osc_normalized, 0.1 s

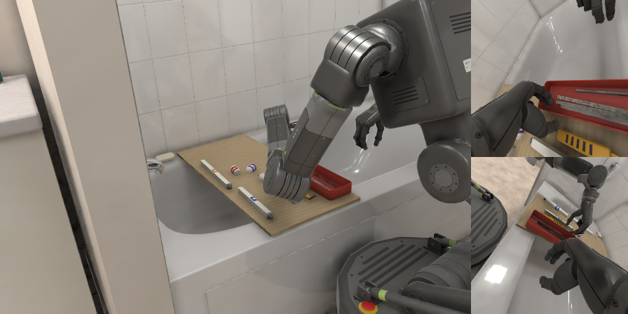R 398 -208 113, 0 0 -100, 27 96 0, 34, tips 15 22 124, 24 71 125, 6 71 125, -10 40 66, -21 39 59. L 535 31 79, -1 0 -100, -56 83 1, 34, tips 15 -22 124, 24 -71 125, 6 -71 125, -10 -40 66, -22 -39 59. Base. Camera -392 860 660, 77 -50 -41, -57 -82 -8

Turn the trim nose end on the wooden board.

[0.000, 0.000, 0.000, 0.000, 0.000, 0.000, 0.29, 0.000, 0.000, 0.000, 0.000, 0.000, 0.000, 0.000, 0.000, 0.000, 0.000, 0.000, 0.000, 0.000, 0.000, 0.000, 0.120, 0.058, -0.016, 0.002, -0.006, 0.305, 0.29, 0.000, 0.000, 0.000, 0.000, 0.000, 0.000, 0.000, 0.000, 0.000, 0.000, 0.000, 0.000, 0.000, 0.000, 0.000, 0.000, 0.000, 0.000]
